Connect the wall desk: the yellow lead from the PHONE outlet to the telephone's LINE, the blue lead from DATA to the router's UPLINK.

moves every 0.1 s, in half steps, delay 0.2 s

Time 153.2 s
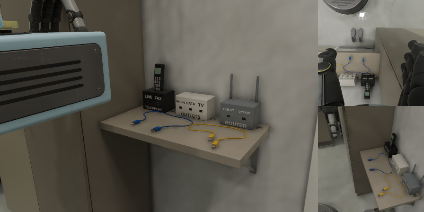C517 R435508435500600500421500562152t500408676i530590678m500590678r470590678e453356356

hold
Ri500503499r500503499
Ri500513494r500513494
Ri500520490r500520490
Ri500527483r500527483
Ri500521485r500521485
Ri500514489r500514489
Ri500507494r500507494
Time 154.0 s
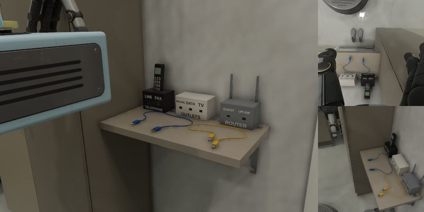C517 R435508435500600499421500562152t500407676i530614665m500590678r470614665e453356355

hold
hold
R507500500500506500500t500504500m500497500
R517502501500514500500t500507500m500493500
R537504501501528498500t500510500m500490500
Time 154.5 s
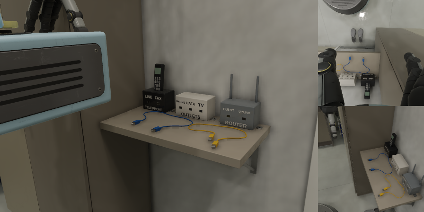C517 R435508435500600499421500562152t500408676i530624657m500590678r470624657e453356356

R558506500503546500500t500510499m500490499
R581506499504562498500t500509499m500490499
R610506511505584496500t500508500m500490500
R645506528506612499500t500507500m500490500
R500506503496506505500t500496500m500506500r500496504 B500500500
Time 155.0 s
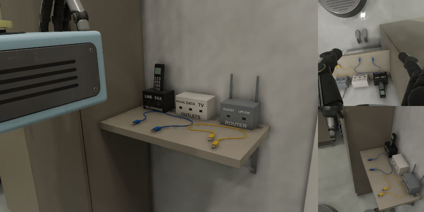C517 R443510430503600501435501576129t500422676i530624657m500574678r470631651e453356354

Rr500495505
R492502497r500496504
R499498502r500498502
hold
R504500498t500508500m500496500
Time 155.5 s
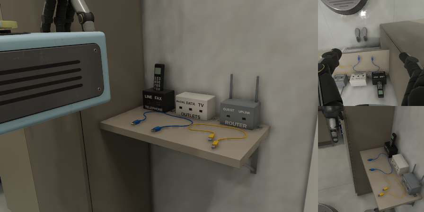C517 R444510431502600501431501573135t500420676i530624657m500578678r470625657e453355353

R513500493t500511500m500493500r500501499
R529500479498506499500t500512500m500490500
R547500468500508500500m500489500
R558500464501516498500t500505500m500489500
R567502468501528498500t500504500m500489500
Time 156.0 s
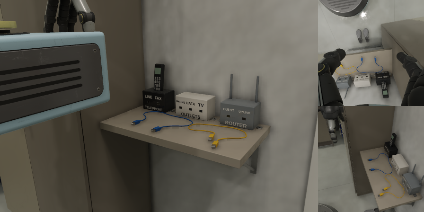C517 R448510428502600500434501576117t500430676i530624657m500570678r470625657e453355351

R572504485501544498500t500506500m500489500
R579506503501562498500t500507500m500489500
R579506515502574497500t500508500m500488500
R579508523501580496500t500509500m500488495
R582508525501582496500t500509499m500488489
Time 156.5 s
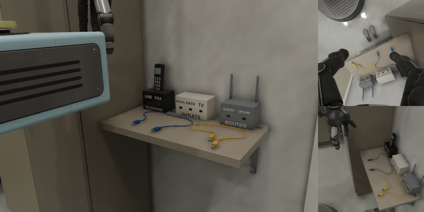C517 R466511424503600501469500595092t500437676i530624657m500553678r470625657e455354347

R585508527501582496500t500509499m500489485
R586508526501582496500t500508499m500491487
R587508524499582494500t500509495m500491493
R591510522499582494500t500510490m500490497
R594510522499582494500t500511485m500490499
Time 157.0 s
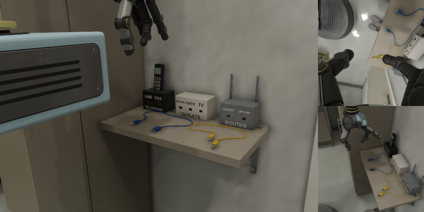C517 R489514430506600497543500590061t500449675i530624657m500534661r470625657e461357357

R597508519499582494500t500510487
R598508517498582496500t500510492m500495500
R597508514498582496500t500508496m500495500
R598508510496582495500t500506499
R592506505497576498500t500505500m500498500
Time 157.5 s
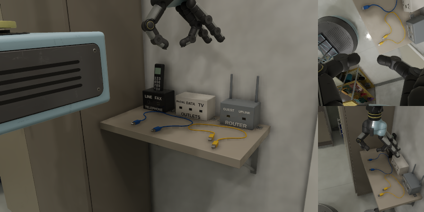C517 R514516434505599491594499535033t500466658i530624657m500522660r470625657e469363369

R583506503497568498500t500506501
R566506500497554498500
R544504499500536497500t500505500
R524500498500518497500t500499500
Rt500502499i500498502m500495498r500498502
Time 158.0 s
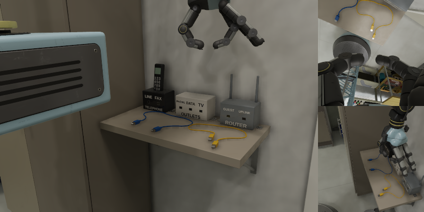C517 R535518435499599486596497474022t500474658i530624657m500520660r470625657e477371380

R500500500500500500500t500501500i500501500m500500501r500500501
Rm500499500
Rt500503500m500502501
R500502500
R500510500t500502500r500501499e501510498
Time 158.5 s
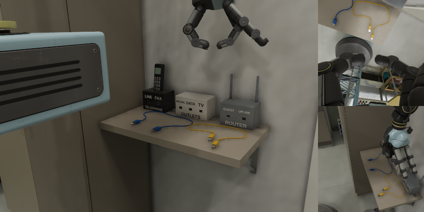C517 R537518435499599486595496469019t500476658i530625657m500518660r470624658e478372381

R501522498e501522498
R501534498r500502498e500534497
R500542500e500542500
R500552500e502548504
R500554500e502548504
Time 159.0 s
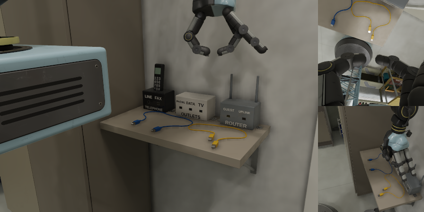C517 R537524435499599486595496469018t500478658i530624658m500519660r470623659e478376381

R500548500e502546501
R500544500e500544500
R500544500e500542500
R500542500e498542499
R500540500e498542499
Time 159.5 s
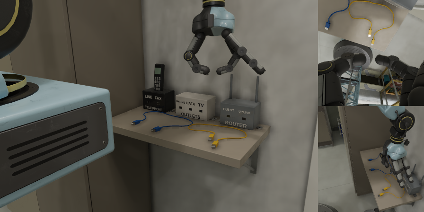C517 R537537435499599486595496469018t500478658i530624658m500519660r470623659e479388382

R500540500e498542499
R500544500e500542500
R501544498e500542500
R501542498e500542500
R500538500e498540499
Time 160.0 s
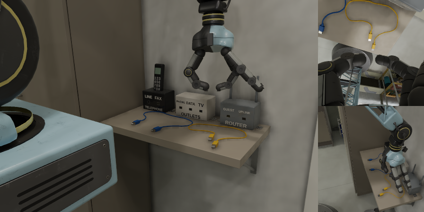C517 R537548435499599486595496469018t500478658i530624658m500519660r470623659e479400382

R500538500e498540499
R500538500e500540497
R500542500e501542498
R500540500e498542499
R500534500e496540495
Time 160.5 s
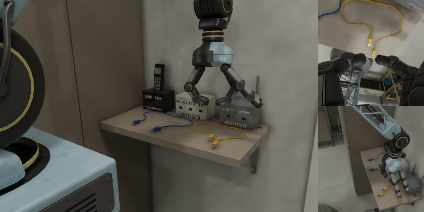C517 R537559435499599486595496469018t500478658i530624658m500519660r470623659e479411382

R500522500e496530495
R500510500
hold
hold
hold
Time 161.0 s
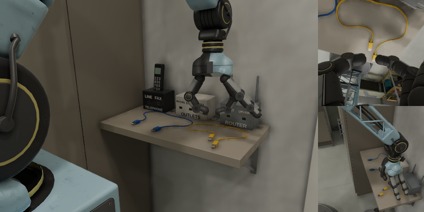C517 R537565435499599486595496469018t500478658i530624658m500519660r470623659e478419381

hold
R501510498
R503524500501498498500
R504542498503494500500
R506556499503492500500
R505564496500494500500
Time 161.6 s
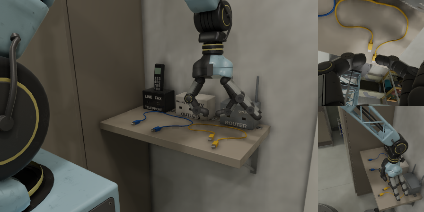C517 R537567435500599486595496470018t500478658i530624658m500519660r470623659e479420382

R503562500500496500500
R500550500
R500536500503498500500
R500520500
R503514500
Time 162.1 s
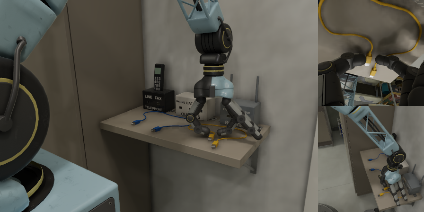C517 R539582434500599487597497474018t500478658i530624658m500519660r470623659e484426389

Rt500499502
Rm500501502
Rt500499502i500500499m500499501r500502498
R500514500t500501500i500498502m500496499r500499501
R500512500t500503500i500494505m500493498r500495504
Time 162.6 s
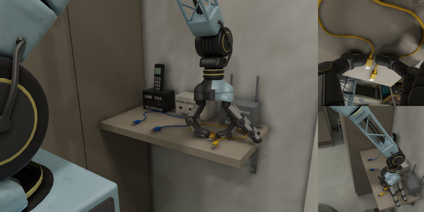C517 R538584435500599489597497475017t500479656i530624658m500519659r470623659e485427389

R501504498i500491507r500492507
R503496500m500497499r500491507
R501496498t500499502m500503502r500492506
Rm500504503r500499501
R498500499499500502500t500499501i500498502r500505496
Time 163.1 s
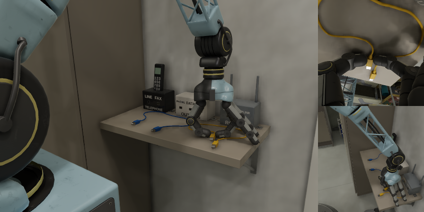C517 R539583435501599488597496475010t500480656i530618662m500514658r470614666e485426389

Rt500499501i500499500m500503501r500508494
Rt500499501i500508493r500510491
R502502504t500497501i500509492m500503500r500510491
R504502508r500508493
Rt500496501i500502498m500502500r500503497
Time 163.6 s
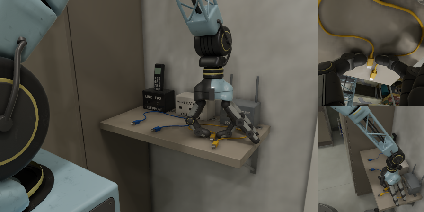C517 R538583434501599488597496475016t500479657i530622660m500519660r470618662e484426389

Ri500499501m500502500r500505496
Rt500497501m500502500r500502498
Rm500501500
Rt500501501m500498500
Rt500505501m500495500
hold
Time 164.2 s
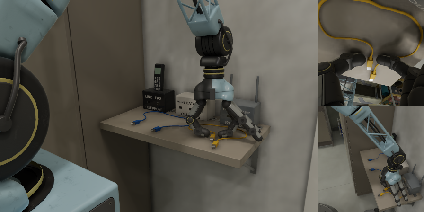C517 R539583435500599488597497475021t500477657i530625657m500521660r470624657e485427390

Rm500495500
Rt500503500m500495500
Rt500503500m500495500
Rt500499500m500499500
Rt500504497i500498502m500491494r500497503
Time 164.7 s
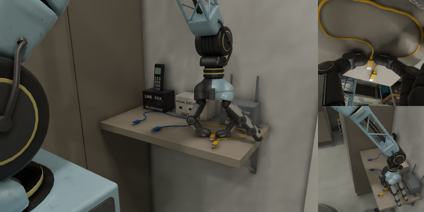C517 R539583436500599488597497475011t500481658i530625657m500515660r470624657e485427390

Rt500510493i500494505m500482488r500493506
Rt500512493i500491507m500480487r500493506
Rt500509495i500492506m500486492r500492506
R500496500t500508497i500492506m500489495r500492506
R497490500t500509495i500492506m500487493r500492506
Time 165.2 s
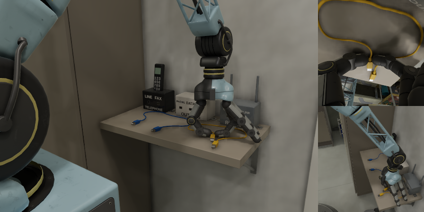C517 R539583435500599488597497475006t500482657i530620661m500512658r470619662e485427390

R492476497500492500500t500511494i500492506m500484491r500492505
R484462495500482500500i500492505r500492505
R474448495500466500500t500509496i500492505m500487494r500492505
R464444495499450502500t500508496i500492505m500489495r500492504
R457448500499434502500i500492505m500487494r500495503
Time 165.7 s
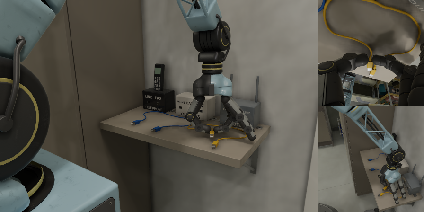C517 R537579435502599488598496481006t500483657i530610668m500512659r470607670e482424387

R454454507499424502500t500510494i500493504m500485491r500497501
R453462512499422502500t500512493i500496502m500482489r500497501
R455468516499422502500t500513492m500480487r500498501
R459478521500420500500t500515491i500498500m500478486r500497501
R462484526500420500500t500516489m500475483r500497501
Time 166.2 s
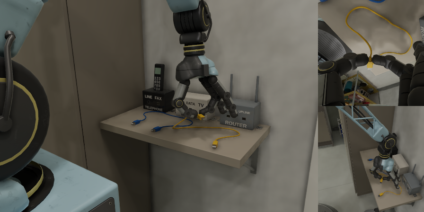C517 R526566436507599490592497540006t500483658i530599675m500512660r470599675e475415375

R465488529499422502500i500497501
R467494533499422502500t500517489m500474483
R470498535499420502500i500498501
R471502538499420502500
R475508542500422500500
